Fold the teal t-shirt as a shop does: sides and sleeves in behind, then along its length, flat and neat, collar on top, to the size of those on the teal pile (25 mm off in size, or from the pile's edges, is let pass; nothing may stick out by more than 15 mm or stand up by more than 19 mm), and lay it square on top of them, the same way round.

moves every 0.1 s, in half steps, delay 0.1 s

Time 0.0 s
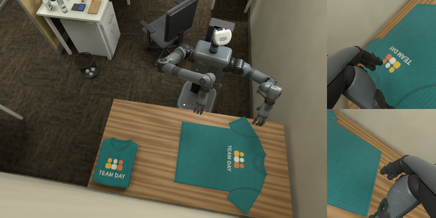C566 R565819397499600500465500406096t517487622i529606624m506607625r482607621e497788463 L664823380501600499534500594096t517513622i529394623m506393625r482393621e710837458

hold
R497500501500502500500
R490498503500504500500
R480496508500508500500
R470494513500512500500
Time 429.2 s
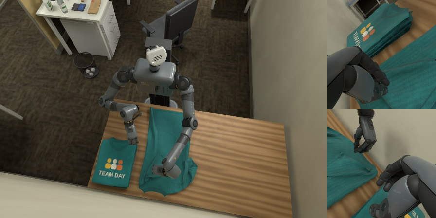C566 R447839342504598483521483404037t517520623i526573625m506573625r485573621e382848420 L489866291500600500599500487000t515458622i524448625m506448625r487449621e544827366

hold
Li500502499
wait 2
L506498500t500507501i501493502m500494501r499492501
L513498500500498500500t500522502i502476503m500483502r498479501
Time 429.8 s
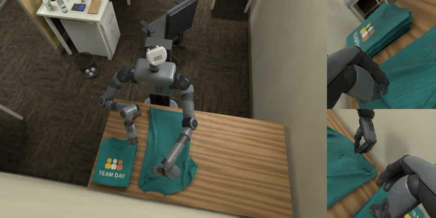C566 R447839342504598483521483404037t517520623i526573625m506573625r485573621e382848420 L489866291500600500599500487000t515458623i524448625m506448625r487448621e544827366

L525496500499494502500t500527501i503469501m500472501r497470500
L536494500499490502500t501525499i502479499m500479499r498478499
L549494500501488503500t501515499i501488498m500487498r499488499
L559494502501486504500m500493498
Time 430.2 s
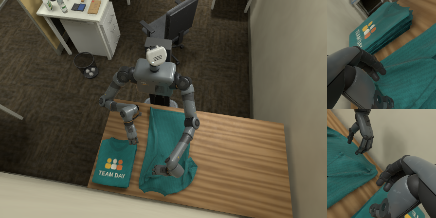C566 R447839342504598483521483404037t517520623i526573625m506573625r485573621e382848420 L495865291499600500600501492049t516486623i527419626m506422625r484419621e548828367

L563494501501484504500t500502500i500498499e554508521
L565494502501482503500t501500500i500500499r500499500e553506523
L566496504499482502500m500499500e548510526
L564498504499484504500
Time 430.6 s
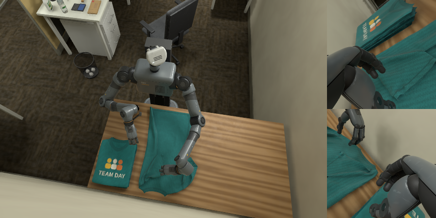C566 R447839342504598483521483404037t517520623i526573625m506573625r485573621e382848420 L509863292497600500600503505057t516490623i527416625m506417624r484417621e559831372

L564500506501484504500
L564500506501482503500
L562500505499482502500
L562500505499484504500
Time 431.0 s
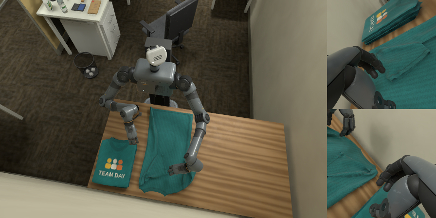C566 R447839342504598483521483404037t517520623i526573625m506573625r485573621e382848420 L523863293494600499598506517057t517490623i527416625m506416624r484416621e568833378

L564500506501484504500
L564502506501484503500
L565506508499482502500
L562508509499482504500
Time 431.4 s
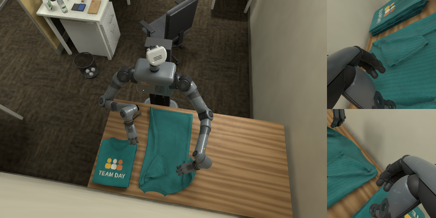C566 R447839342504598483521483404037t517520623i526573625m506573625r485573621e382848420 L536864294492600498595508529057t517490623i527416625m506416624r484416621e575834384

L562510509499484502500
L562514509499484502500
L562516509499482504500
L562518511499482504500
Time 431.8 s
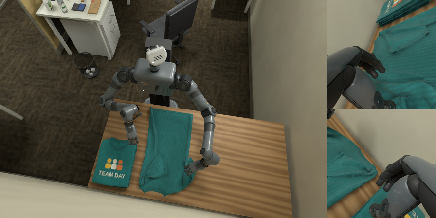C566 R447839342504598483521483404037t517520623i526573625m506573625r485573621e382848420 L550866296490599495590511541057t517490623i527416625m506416624r484416621e581836391

L559518512499484502500
L557520512499484502500
L550518509497486501500
L539516510497488501500
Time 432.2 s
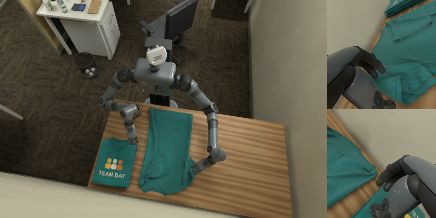C566 R447839342504598483521483404037t517520623i526573625m506573625r485573621e382848420 L563870298489599493584513552057t517490623i527416625m506416624r484416621e586837398

L527510507500492500500
L516506503500496500500
L508502501500498500500
hold
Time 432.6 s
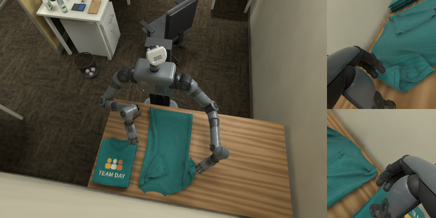C566 R447839342504598483521483404037t517520623i526573625m506573625r485573621e382848420 L568872300488599491581514556057t517490623i527416625m506416624r484416621e587838402

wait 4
L498498499
hold
hold
hold
L496500501500502500500
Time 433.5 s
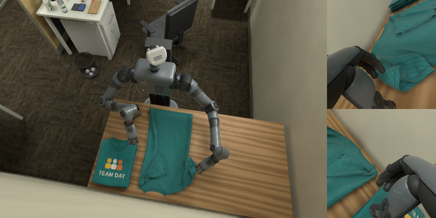C566 R447839342504598483521483404037t517520623i526573625m506573625r485573621e382848420 L568872299489599492581514556057t517490623i527416625m506416624r484416621e587838402

L494502500501506498500
L489502496501512498500
L483502494501518498500
L479504493503522497500
